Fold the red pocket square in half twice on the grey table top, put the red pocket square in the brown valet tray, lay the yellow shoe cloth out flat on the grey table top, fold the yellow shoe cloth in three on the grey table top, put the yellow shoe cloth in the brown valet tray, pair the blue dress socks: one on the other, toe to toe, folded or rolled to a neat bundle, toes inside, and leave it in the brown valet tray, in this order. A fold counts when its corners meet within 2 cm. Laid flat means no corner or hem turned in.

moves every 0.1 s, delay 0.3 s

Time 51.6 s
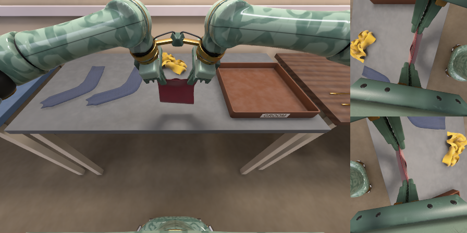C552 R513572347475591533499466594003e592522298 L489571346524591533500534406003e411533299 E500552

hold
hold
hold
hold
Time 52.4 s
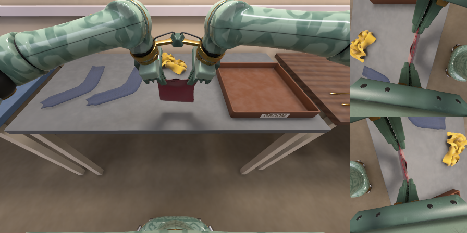C552 R513572346475591533500466594003e593522298 L489572346524591533501534406003e411533299 E500552

hold
hold
hold
hold
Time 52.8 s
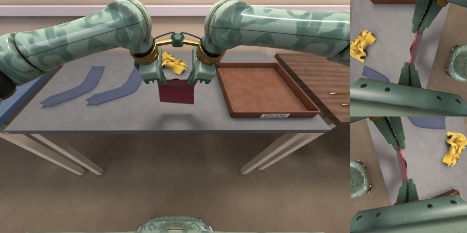C552 R513572346475591533500466594003e593522298 L489572346524591533501534406003e411533299 E500552

hold
hold
hold
hold
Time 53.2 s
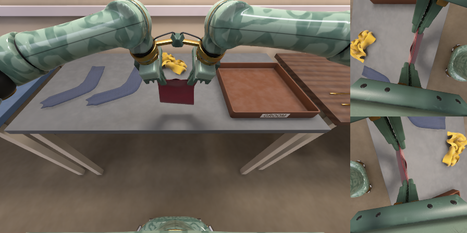C552 R513572346475591533500466594003e593522298 L489572346524591533501534406003e411533299 E500552

hold
hold
hold
hold
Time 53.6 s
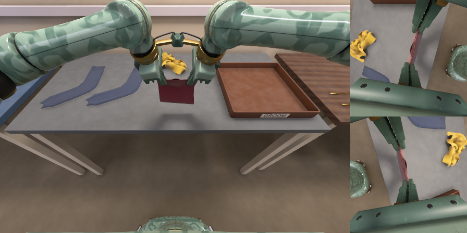C552 R513572346475591533499466594003e593522298 L489572346524591533501534406003e411533299 E500552

hold
hold
hold
B501498500
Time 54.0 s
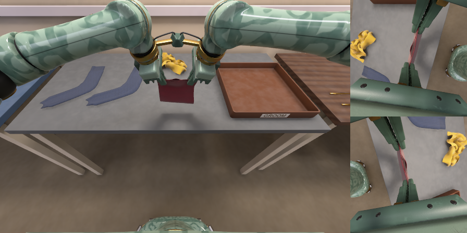C552 R513572346475591533499466594003e593522298 L489572346524591533501534406003e411533299 E500552

B503492500
B505486500
B508480500
B510474499
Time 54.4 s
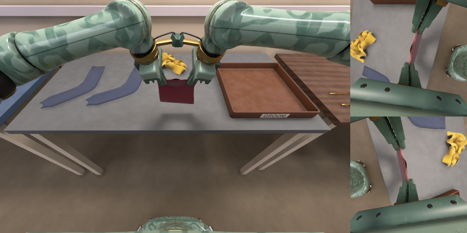C552 R513572346475591533499466594003e593522298 L489572346524591534501534406003e411533299 E500552

B512468499
B514463500
B517458500
B518454499
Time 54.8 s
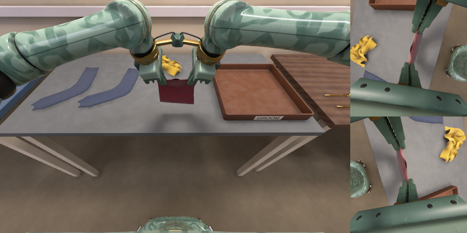C552 R513572346475591533499466594003e591522298 L489572346524591533501534406003e410533299 E500552

B519450499
B521447499
R501499499 L501499499 B522444499
B522442499
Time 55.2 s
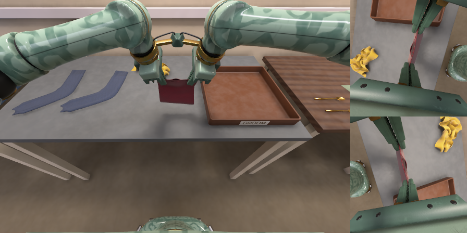C552 R513572346475591533499466594003e590522297 L489572346524591533501534406003e409533298 E500552

B522442499
B523442499
B523442499
B522443500
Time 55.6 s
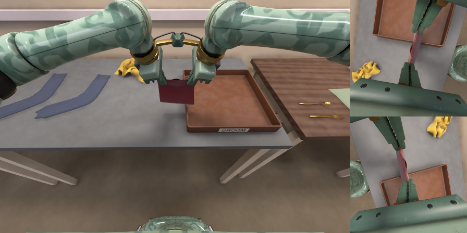C552 R513572346475591533499466594003e589522297 L489572346524591533501534406003e408533298 E500552

B521446500
B520448499
B519451499
B517455499
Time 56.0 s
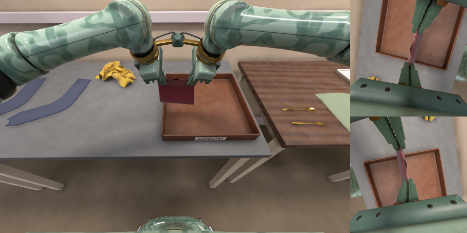C552 R513572346475591533499466594003e589522297 L489572346524591533501534406003e408533298 E500552

B516460499
B514465500
B511470500
B509476500
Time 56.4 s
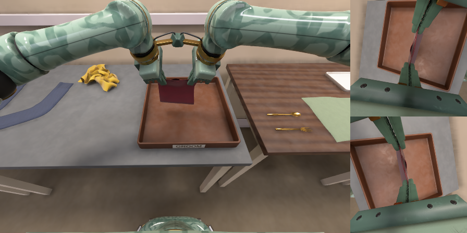C552 R513572346475591533499466594003e590522297 L489572346524591533501534406003e409533298 E500552

B507483499
B505489499
hold
hold
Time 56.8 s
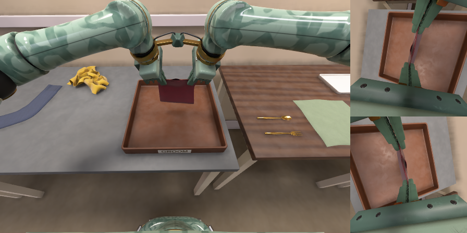C552 R513572346475591533500466594003e591522298 L489572346524591533501534406003e410533299 E500552

hold
hold
hold
hold
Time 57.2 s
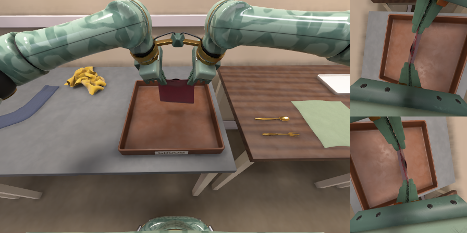C552 R513572346475591533499466594003e593522298 L489572346524591533501534406003e411533299 E500552

hold
hold
hold
hold
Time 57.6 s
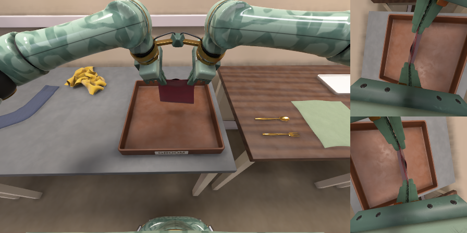C552 R513572346475591533499466594003e593522298 L489572346524591533501534406003e411533299 E500552

hold
hold
hold
hold
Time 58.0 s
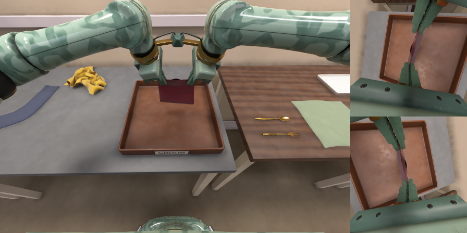C552 R513572346475591533499466594003e593522298 L489572346524591533501534406003e411533299 E500552

hold
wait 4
R507500520 L508500520
R515502540 L515501540
R519503550 L519503550500499500500
